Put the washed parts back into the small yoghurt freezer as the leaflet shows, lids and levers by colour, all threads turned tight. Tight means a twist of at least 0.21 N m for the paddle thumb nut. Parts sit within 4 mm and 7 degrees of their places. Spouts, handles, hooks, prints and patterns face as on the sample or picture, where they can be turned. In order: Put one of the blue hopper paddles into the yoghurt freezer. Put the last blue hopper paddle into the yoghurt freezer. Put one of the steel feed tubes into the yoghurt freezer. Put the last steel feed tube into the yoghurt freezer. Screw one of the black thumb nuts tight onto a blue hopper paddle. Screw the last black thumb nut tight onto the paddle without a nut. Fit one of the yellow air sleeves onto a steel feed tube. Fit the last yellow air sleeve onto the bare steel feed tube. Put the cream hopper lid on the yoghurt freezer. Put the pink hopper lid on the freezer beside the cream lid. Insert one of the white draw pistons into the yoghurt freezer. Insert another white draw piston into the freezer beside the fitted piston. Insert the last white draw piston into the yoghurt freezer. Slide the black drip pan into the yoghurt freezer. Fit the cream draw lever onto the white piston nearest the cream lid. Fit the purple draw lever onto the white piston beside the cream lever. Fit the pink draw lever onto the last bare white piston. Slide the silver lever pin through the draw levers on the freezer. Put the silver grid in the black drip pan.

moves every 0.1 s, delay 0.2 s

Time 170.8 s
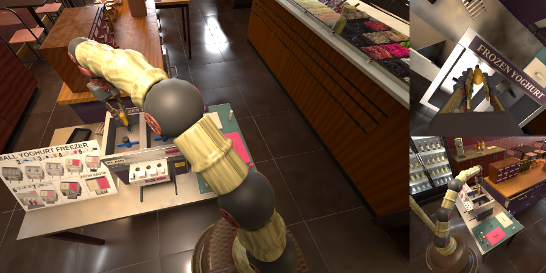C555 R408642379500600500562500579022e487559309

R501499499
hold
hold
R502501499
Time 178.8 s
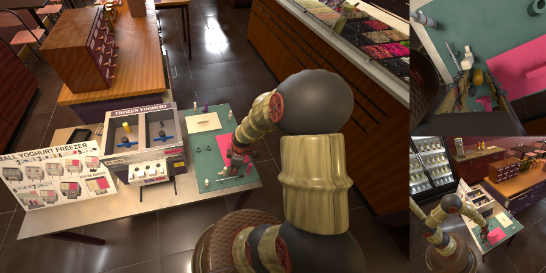C554 R535709351499600500514500599041e540548300

hold
R501498499
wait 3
R501499500500500500460
hold
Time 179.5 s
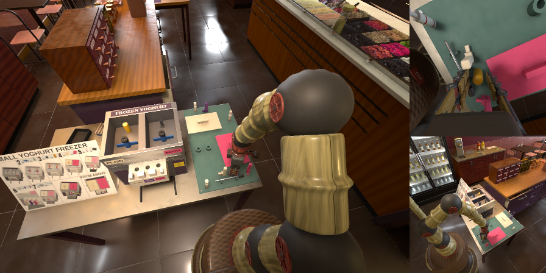C555 R535708351499600500514500599041e540548300

hold
hold
hold
hold
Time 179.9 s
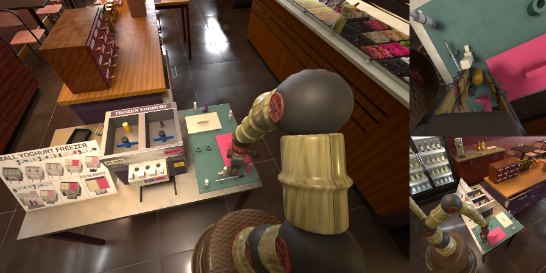C555 R535709351500600500514500599037e540548300

hold
hold
hold
hold
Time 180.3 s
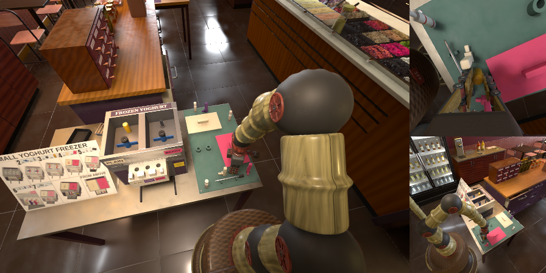C555 R535709351500600500514500599022e540548300

hold
hold
hold
hold
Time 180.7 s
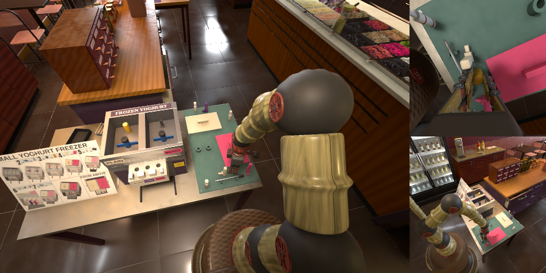C555 R535709351500600500514500599021e540548300

R500485499
R499471500
R495455503
R490450505
R481447512
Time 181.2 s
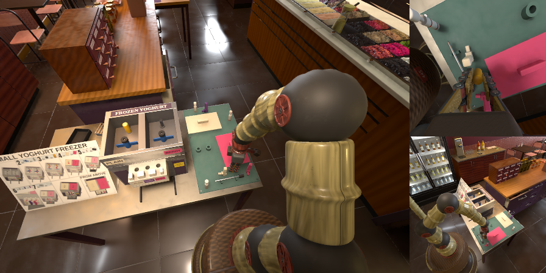C555 R535699352499600500514500599021e540543293

R474450516
R467454519
R463457519
R460459518
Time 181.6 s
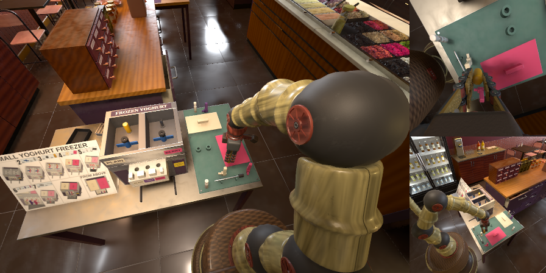C554 R523677358500600500514500599021e538537283

R460459517
R461458516
R463457516
R464456517
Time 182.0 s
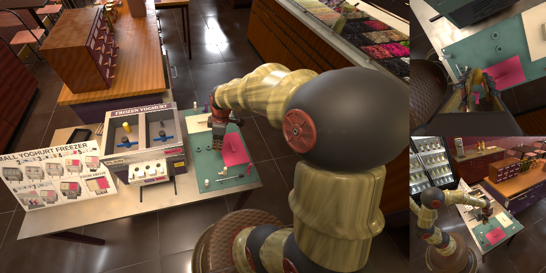C554 R509663364500600500514500599021e535535282

R464456517
R463457518
R462460518
R459463518
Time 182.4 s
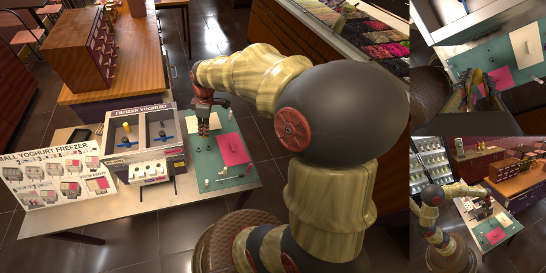C554 R494646371500600500514500599021e532534283

R456467519
R453474519
R450483520
R448494519
